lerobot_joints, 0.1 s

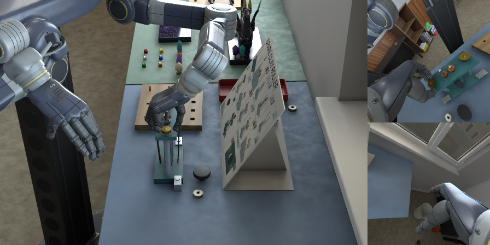R joints 93 93 -40 90 95 -103 1, 362 -471 386, 0 0 -100, 100 0 0, 96, tips 15 -12 123, 21 106 124, 4 106 125, -13 107 122, -28 104 102. L joints -3 89 -82 65 123 -97 -89, 365 -96 184, -1 0 -100, 94 33 -1, 28, tips 16 -25 124, 23 -68 126, 6 -68 125, -10 -40 64, -21 -38 57. Torso joints 544. Base. Camera 1014 -1256 1100, -38 73 -56, 90 44 -3
{"right_j1.pos": 93.2, "right_j2.pos": 93.5, "right_j3.pos": -40.1, "right_j4.pos": 90.4, "right_j5.pos": 94.9, "right_j6.pos": -102.7, "right_j7.pos": 1.0, "right_grip.pos": 100, "right_thumb_x.pos": 14.9, "right_thumb_y.pos": -12.0, "right_thumb_z.pos": 123.1, "right_index_x.pos": 21.1, "right_index_y.pos": 105.6, "right_index_z.pos": 124.2, "right_middle_x.pos": 3.9, "right_middle_y.pos": 106.3, "right_middle_z.pos": 125.3, "right_ring_x.pos": -12.5, "right_ring_y.pos": 106.7, "right_ring_z.pos": 121.6, "right_little_x.pos": -28.1, "right_little_y.pos": 104.4, "right_little_z.pos": 102.2, "left_j1.pos": -3.2, "left_j2.pos": 88.9, "left_j3.pos": -82.1, "left_j4.pos": 64.7, "left_j5.pos": 123.2, "left_j6.pos": -97.1, "left_j7.pos": -88.5, "left_grip.pos": 29, "left_thumb_x.pos": 16.0, "left_thumb_y.pos": -25.1, "left_thumb_z.pos": 123.8, "left_index_x.pos": 23.3, "left_index_y.pos": -68.5, "left_index_z.pos": 125.8, "left_middle_x.pos": 6.1, "left_middle_y.pos": -67.8, "left_middle_z.pos": 124.8, "left_ring_x.pos": -10.0, "left_ring_y.pos": -40.4, "left_ring_z.pos": 63.7, "left_little_x.pos": -20.9, "left_little_y.pos": -38.4, "left_little_z.pos": 57.0, "t1.pos": 543.8, "forward.pos": 0.0, "left.pos": 0.0, "turn_left.pos": 0.0}

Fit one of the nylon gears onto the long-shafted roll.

{"right_j1.pos": 93.2, "right_j2.pos": 93.5, "right_j3.pos": -40.1, "right_j4.pos": 90.4, "right_j5.pos": 94.9, "right_j6.pos": -102.7, "right_j7.pos": 1.0, "right_grip.pos": 100, "right_thumb_x.pos": 14.9, "right_thumb_y.pos": -12.0, "right_thumb_z.pos": 123.1, "right_index_x.pos": 21.1, "right_index_y.pos": 105.6, "right_index_z.pos": 124.3, "right_middle_x.pos": 3.9, "right_middle_y.pos": 106.3, "right_middle_z.pos": 125.3, "right_ring_x.pos": -12.6, "right_ring_y.pos": 106.7, "right_ring_z.pos": 121.6, "right_little_x.pos": -28.2, "right_little_y.pos": 104.3, "right_little_z.pos": 102.2, "left_j1.pos": -3.3, "left_j2.pos": 90.2, "left_j3.pos": -81.0, "left_j4.pos": 63.7, "left_j5.pos": 123.5, "left_j6.pos": -98.1, "left_j7.pos": -87.6, "left_grip.pos": 29, "left_thumb_x.pos": 15.4, "left_thumb_y.pos": -25.3, "left_thumb_z.pos": 124.8, "left_index_x.pos": 23.4, "left_index_y.pos": -68.3, "left_index_z.pos": 125.8, "left_middle_x.pos": 6.2, "left_middle_y.pos": -68.9, "left_middle_z.pos": 124.8, "left_ring_x.pos": -9.8, "left_ring_y.pos": -40.1, "left_ring_z.pos": 65.1, "left_little_x.pos": -20.7, "left_little_y.pos": -38.5, "left_little_z.pos": 58.0, "t1.pos": 543.8, "forward.pos": 0.0, "left.pos": -0.1, "turn_left.pos": 0.0}
